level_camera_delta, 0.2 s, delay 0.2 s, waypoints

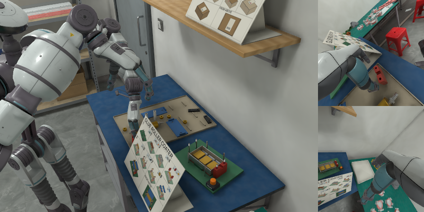R -125 473 809, 0 100 1, 93 0 -38, 119, tips 21 -14 152, 30 130 154, 6 130 155. L -197 1006 1269, 0 100 0, -9 0 100, 58, tips 21 -4 153, 21 -111 155, 9 -55 93. Base. Camera 1118, -3 56 83, 100 6 0

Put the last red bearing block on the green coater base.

R500500500500500500500 L495512498500500500503t500502500i500498500m500501500 B500500500
